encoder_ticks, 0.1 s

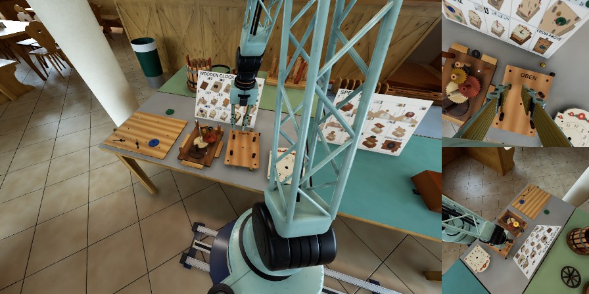R joints 24 24 130 2 26 7, 533 -220 111, 1 1 -100, -54 -84 -1, 36. Torso joints 36. Base. Head -30 50. Camera 46 172 671, 55 -32 -77, -50 -87 0
2323,2316,3532,2069,2341,2127,36,36,0,0,2048,1709,2622

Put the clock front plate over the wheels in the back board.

2346,2318,3548,2045,2329,2187,36,36,0,0,2048,1709,2622
